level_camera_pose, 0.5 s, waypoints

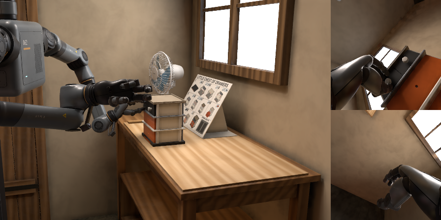R -75 164 917, 52 -12 -84, 83 -15 54, 50, tips 17 14 124, 27 80 125, 6 80 125, -13 40 67. L -106 338 1669, 95 0 32, -10 95 29, 23, tips 17 -27 124, 25 -67 125, 6 -67 125, -13 -40 67. Base. Camera 1262, 0 21 98, 100 -1 0
R481541479552488416583485554050t500500500i500500500m500500500r500500500 L473585667595500532490595529023t500500500i500500500m500500500r500500500 B500500500

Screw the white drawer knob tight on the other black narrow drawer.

L474585667595500532490595529011t500494500i499508499m500506500
